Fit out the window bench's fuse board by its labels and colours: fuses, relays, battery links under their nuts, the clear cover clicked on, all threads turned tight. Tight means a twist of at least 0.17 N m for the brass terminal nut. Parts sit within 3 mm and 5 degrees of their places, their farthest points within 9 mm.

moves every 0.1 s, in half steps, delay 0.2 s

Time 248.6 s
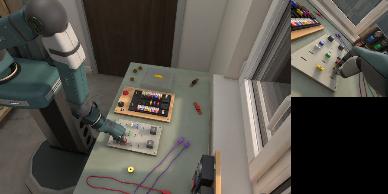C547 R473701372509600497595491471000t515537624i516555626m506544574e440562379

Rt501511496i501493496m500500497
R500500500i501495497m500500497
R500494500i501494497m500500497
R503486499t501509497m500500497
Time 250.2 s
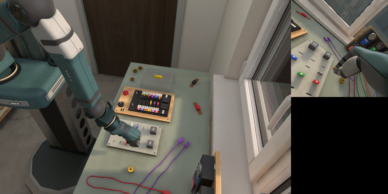C547 R489690361508600498594492466000t515538624i516553626m506545563e434555377

B499500500
B493500500
B482500500
B469500500
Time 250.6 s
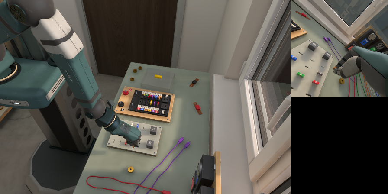C547 R489689361508600498594491466000t515538624i516553626m506545563e434555377

B458500499
B448500499
B441500499
B437500499
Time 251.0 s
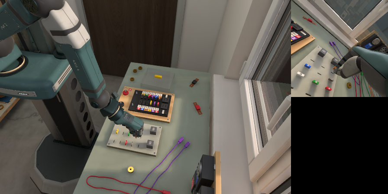C547 R492689375508600498594491466000t515538624i516553626m506545563e437555388

B436500499
B437500499
B441500499
B448500499
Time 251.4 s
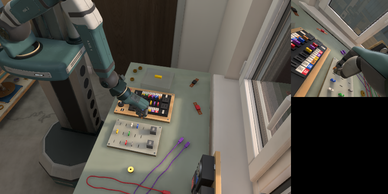C547 R498689401508600497593491466000t515538624i516553626m506545563e442555414

Rt502508498 B458500499
B469500500
B481500500
hold
